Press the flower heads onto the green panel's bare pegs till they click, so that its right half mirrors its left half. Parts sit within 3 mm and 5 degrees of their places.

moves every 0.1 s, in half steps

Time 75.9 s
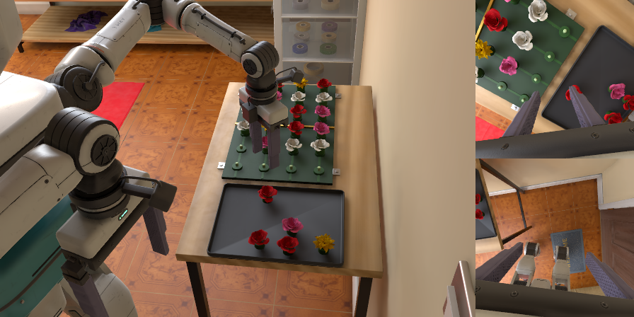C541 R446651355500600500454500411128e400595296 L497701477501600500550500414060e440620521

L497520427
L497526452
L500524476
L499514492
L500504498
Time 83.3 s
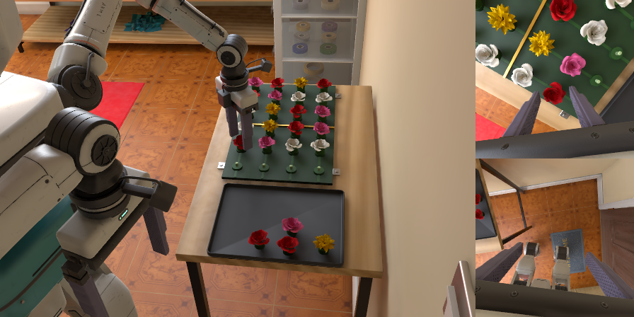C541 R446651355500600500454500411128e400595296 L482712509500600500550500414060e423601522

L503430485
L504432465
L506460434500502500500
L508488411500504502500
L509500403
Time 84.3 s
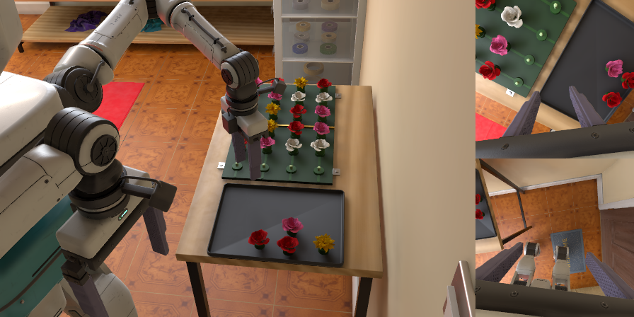C541 R446651355500600500454500411128e400595296 L486701468500600501546501411060e438614521

L511502403498502500500
L511504403e573662452
L511504401500504500500e574640428
L510502399e572602414
L509510403500504500500e562558418
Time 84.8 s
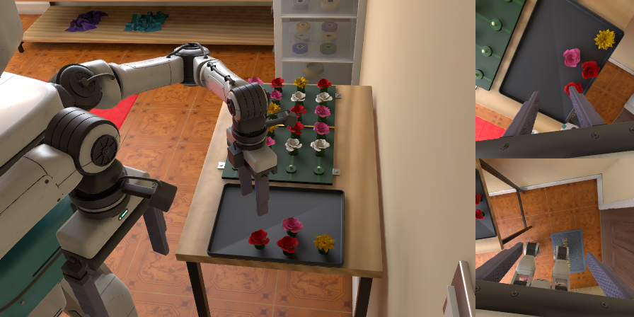C541 R446651355500600500454500411128e400595296 L490702438500600501544501410060e458651506

L508518419500504500500e549524434
L505526448e527514459
L501526473e509512482
L500514490
hold
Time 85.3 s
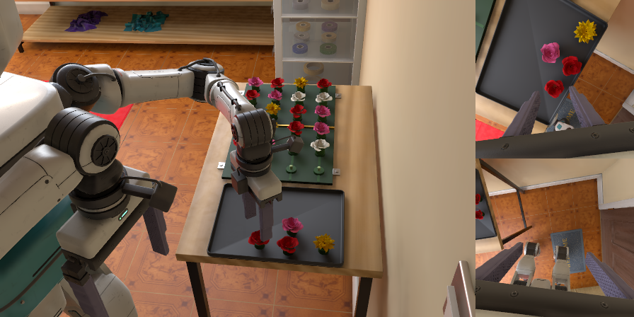C541 R446651355500600500454500411128e400595296 L491707428500600501543501410060e465656496

L500500500
hold
hold
L500514500
L500530500
L500538502
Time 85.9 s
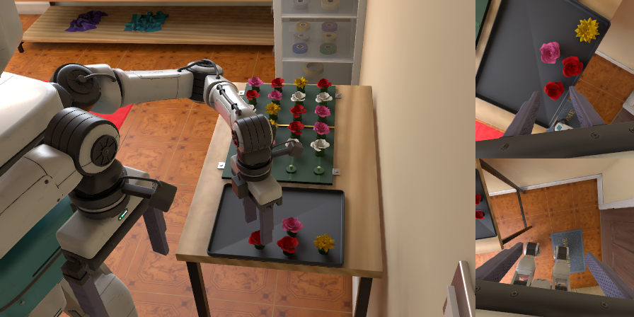C541 R446651355500600500454500411128e400595296 L491710428500600501543501410060e464657496

L500540502
L500536502498500498500
L500530500
L500518500
hold
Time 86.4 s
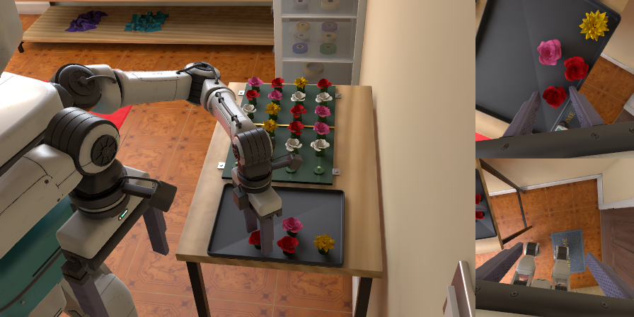C541 R446651355500600500454500411128e400595296 L491719428500600500543500410060e462659497

hold
L500500500500500500472
hold
hold
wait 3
L500496500
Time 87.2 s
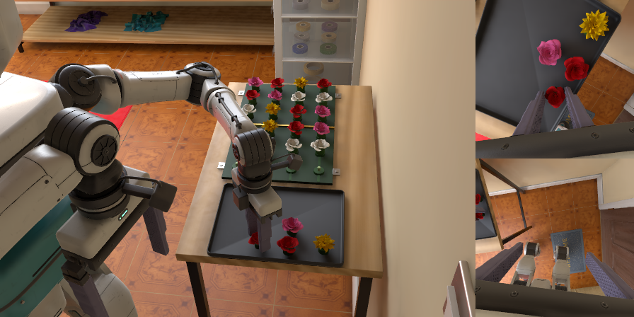C541 R446651355500600500454500411128e400595296 L491719428500600500543500410041e462659497

L500478500
L500456502
L505430507500500500493
L514418520
L533440547500502500504
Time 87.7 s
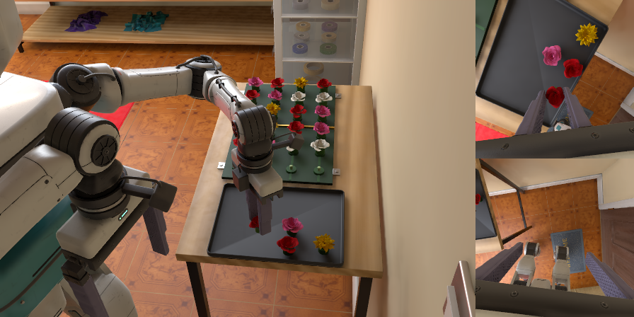C541 R446651355500600500454500411128e400595296 L492705430501600500543499410036e464654498

L552470572
L560490585
L563498588
L564500586
L565500588
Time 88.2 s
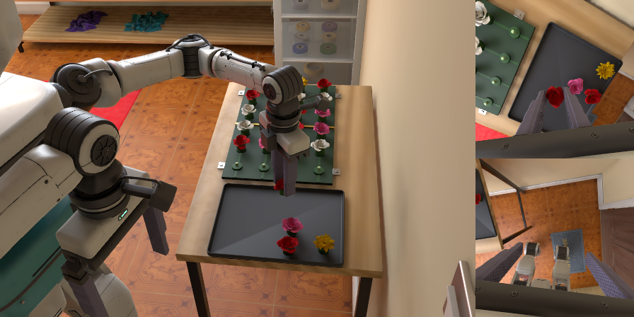C541 R446651355500600500454500411128e400595296 L508701453500600499542500409035e458646507

L563500588
L563500588
L562500586
L562504582
L551522568
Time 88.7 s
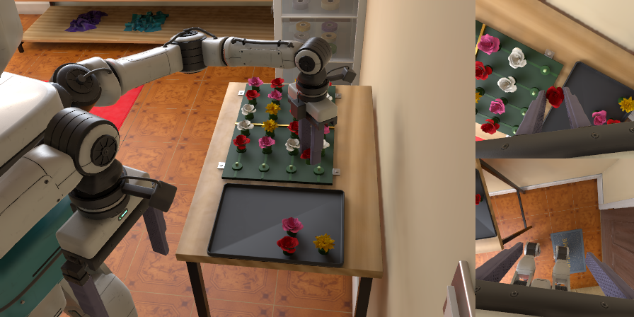C541 R446651355500600500454500411128e400595296 L525701477499600499542499409035e458644508

L537540548
L519548525
L507544507
L502526500
hold
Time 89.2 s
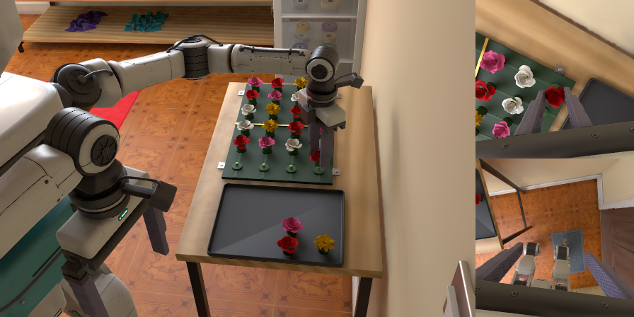C541 R446651355500600500454500411128e400595296 L531711484500600500542500409039e459647506

L500500500500498500490
L500500500500498500490
L500500500500500500500
hold
hold
hold
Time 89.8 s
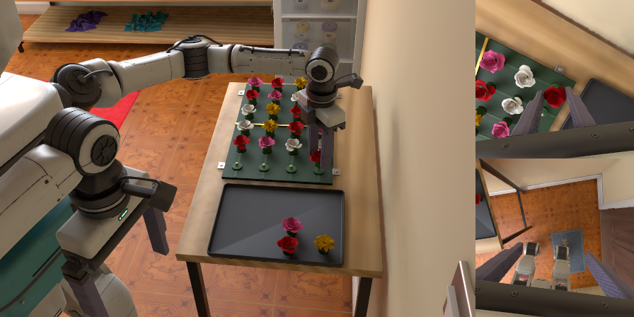C541 R446651355500600500454500411128e400595296 L531711484500600500543500409045e459647506

hold
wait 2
L500506500
L500514500
L500516500e500498500
L500516500
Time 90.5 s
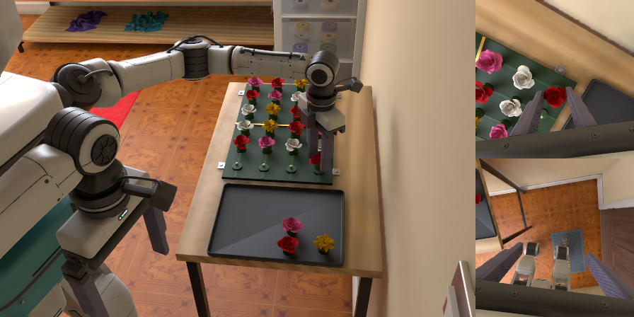C541 R446651355500600500454500411128e400595296 L531714484500600500542500409046e459648506

L500514500
L500514500
L500514500
L500514500
hold
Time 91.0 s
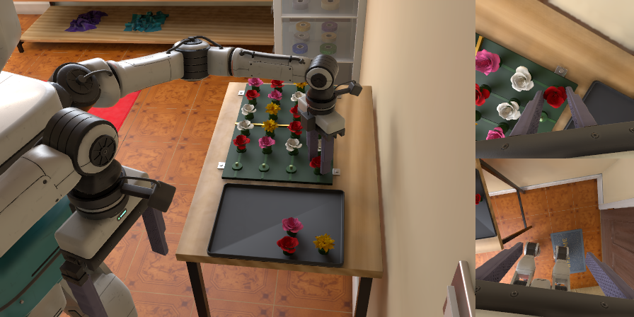C541 R446651355500600500454500411128e400595296 L531717484500600500543500410046e459648506

hold
L500502498
L500496498
L500494498
hold
hold
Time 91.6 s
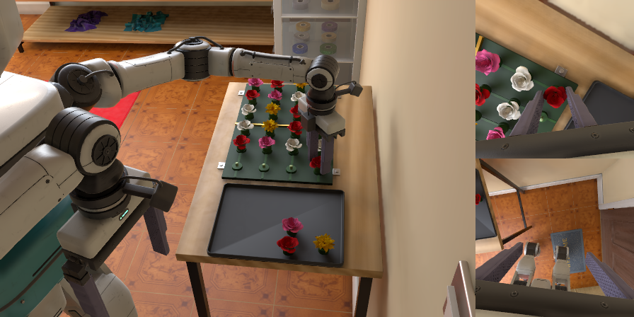C541 R446651355500600500454500411128e400595296 L531717484500600500543500410046e459648506

L500498500500500500500
hold
hold
hold
L500500500
hold
hold
hold
L500500500500500500514
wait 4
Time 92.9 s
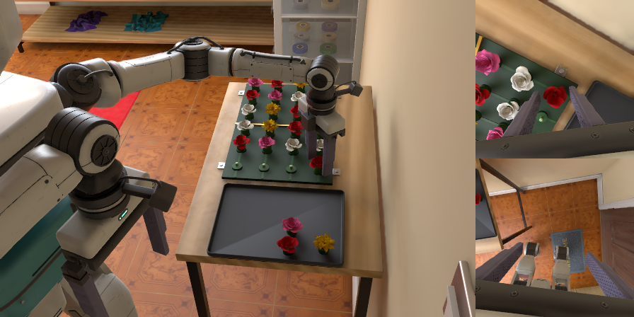C541 R446651355500600500454500411128e400595296 L531716484500600500543500410060e459648506

hold
L500494500
L500474500
L499452496
L497434484
L496430468
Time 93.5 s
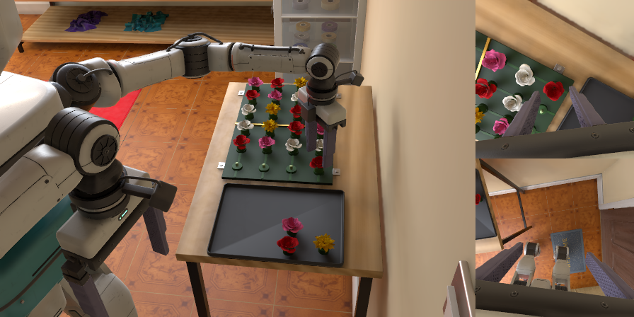C541 R446651355500600500454500411128e400595296 L530707482500600500543500410060e459646506

L495454436
L492484408
L492500398
L492502398
L492504398498502500500
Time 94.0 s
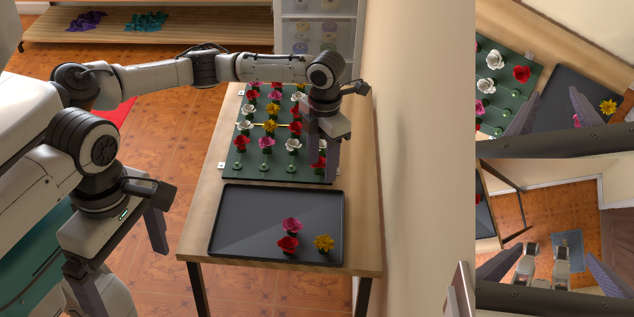C541 R446651355500600500454500411128e400595296 L529701462500600501543500410060e466650497

L490504398
L490504398
L492504400e528514440
L492508402e526510440
L492516412
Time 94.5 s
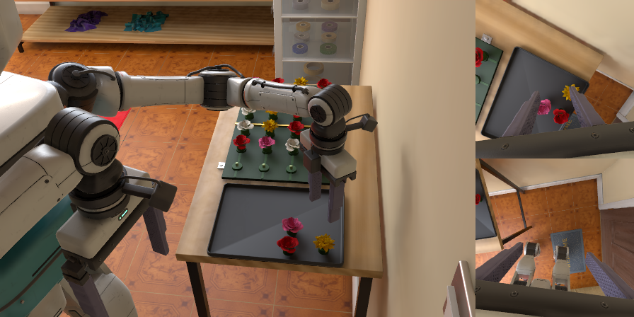C541 R446651355500600500454500411128e400595296 L526702431500600500542500409060e474654481

L495524438
L498528468
L498518488
hold
hold
